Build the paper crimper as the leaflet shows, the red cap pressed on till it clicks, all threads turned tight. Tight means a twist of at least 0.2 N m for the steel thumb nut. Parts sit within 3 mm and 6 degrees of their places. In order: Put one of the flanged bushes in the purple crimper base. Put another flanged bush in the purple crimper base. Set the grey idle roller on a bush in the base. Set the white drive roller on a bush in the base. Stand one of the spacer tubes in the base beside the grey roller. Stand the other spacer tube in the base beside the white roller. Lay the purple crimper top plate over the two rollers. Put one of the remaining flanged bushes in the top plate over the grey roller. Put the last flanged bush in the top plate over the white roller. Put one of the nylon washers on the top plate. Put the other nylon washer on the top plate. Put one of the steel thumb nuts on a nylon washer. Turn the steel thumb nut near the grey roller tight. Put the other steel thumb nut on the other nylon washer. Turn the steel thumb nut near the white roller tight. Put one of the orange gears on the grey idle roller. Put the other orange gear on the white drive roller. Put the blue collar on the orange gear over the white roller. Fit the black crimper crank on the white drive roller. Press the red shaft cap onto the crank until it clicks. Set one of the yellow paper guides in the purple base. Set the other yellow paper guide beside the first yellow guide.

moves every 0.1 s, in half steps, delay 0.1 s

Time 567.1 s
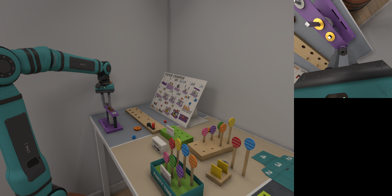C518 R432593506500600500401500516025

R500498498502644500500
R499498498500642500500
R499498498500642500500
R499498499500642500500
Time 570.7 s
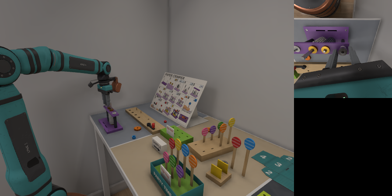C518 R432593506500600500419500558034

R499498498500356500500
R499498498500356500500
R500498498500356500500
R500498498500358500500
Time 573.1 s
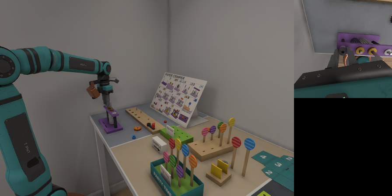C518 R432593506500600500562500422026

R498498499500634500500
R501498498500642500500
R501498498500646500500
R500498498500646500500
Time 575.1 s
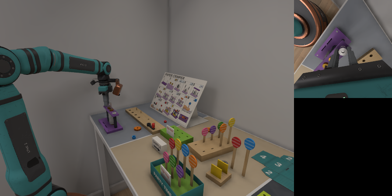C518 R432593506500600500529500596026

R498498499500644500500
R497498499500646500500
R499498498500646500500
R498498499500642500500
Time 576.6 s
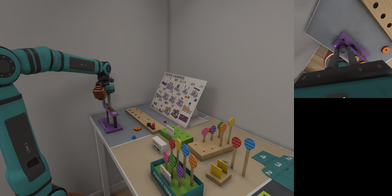C518 R432593506500600500599500486026

hold
R498498500500474500510
R498498500500446500508
R500498500500410500500
R500498498500386500500
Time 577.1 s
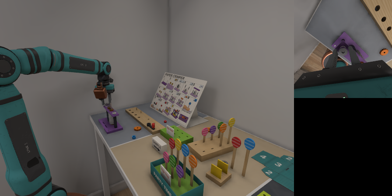C518 R432593506500600500600500503034

R500498498502370500500
R499498498500364500500
R499498497500362500500
R500498497500360500500
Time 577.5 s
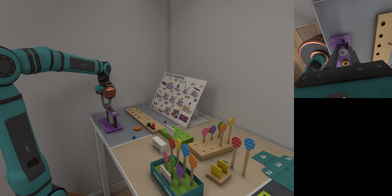C518 R432593506500600500573500569034

R499498498502360499500
R499496498502360499500
R499496498502362499500
R500498498500362500500
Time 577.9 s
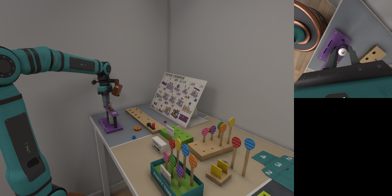C518 R432593506500600500502500600034

R500498498500362500500
R499498498500360500500
R499498497500360500500
R500498497500364500500
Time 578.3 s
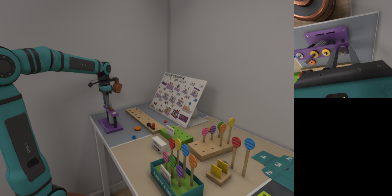C518 R432593506500600500430500571034

R500498497500390500500
R499498498500420500500
R499498498500454500500
hold
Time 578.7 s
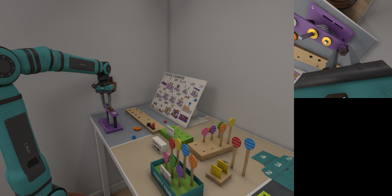C518 R432593506500600500402500519034

hold
hold
hold
R500498498500524500484
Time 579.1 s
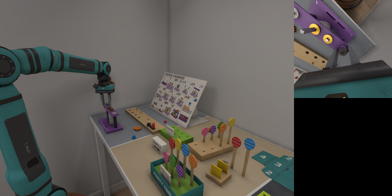C518 R432593506500600500401500513034

R500498498500550500500
R500498498502578500500
R500498498502594500500
R499498498500604500500
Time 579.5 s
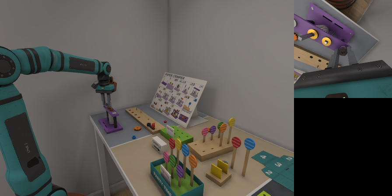C518 R432593506500600500409500541026

R499498498500604500491
R499498498500596500500
R499498499500582500500
R498498499500568500500
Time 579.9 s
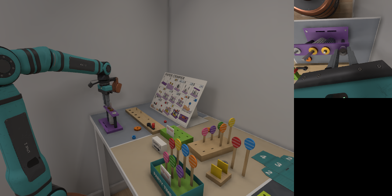C518 R432594506500600500446500584026

R498498499500558500500
R499498497500552500500
R499498497500550500500
R499498498500550500500
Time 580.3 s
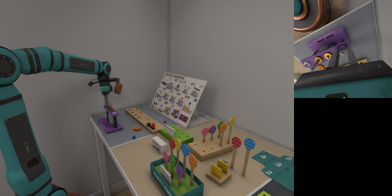C518 R432594506500600500477500597026

R498496498500550500500
R498496498500548500500
R498496498500548500500
R500496498500548500500
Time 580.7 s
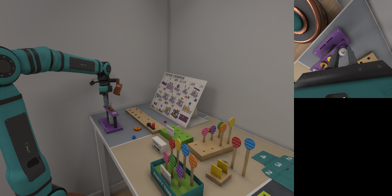C518 R432594506500600500505500600026

R500496498502548500500
R500496498502548500500
R500496498500548500500
R499496498500550500500
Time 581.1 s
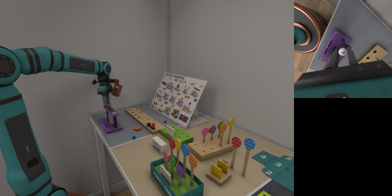C518 R432594506500600500528500596026

R499496498500548500500
R499498498500490500500
hold
hold
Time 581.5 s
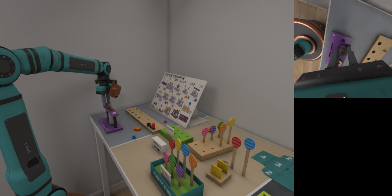C518 R432593506500600500544500590025

hold
hold
R499498498500516500500
R499498498500532500500
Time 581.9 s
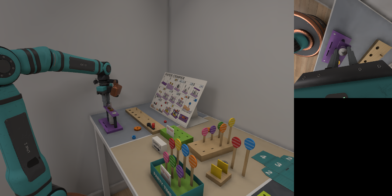C518 R432593506500600500538500593025

R499498498500548500500
R499498498500550500500
R499498498500536500500
hold
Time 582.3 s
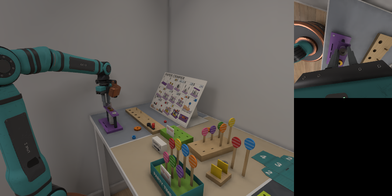C518 R432594506500600500559500581025

R500498497500506500504
hold
hold
hold
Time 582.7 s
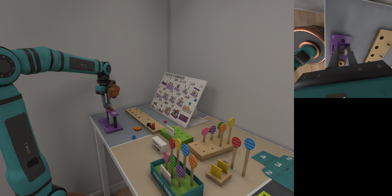C518 R432594506500600500563500578024

hold
R500498497500514500500
R500498497500528500500
R500498497500538500500
R500498497500540500500
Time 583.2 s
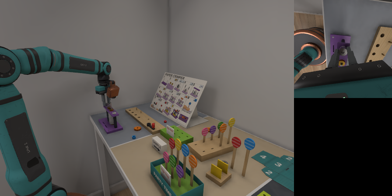C518 R432594506500600500571500570024

R500498497500530500500
hold
hold
hold
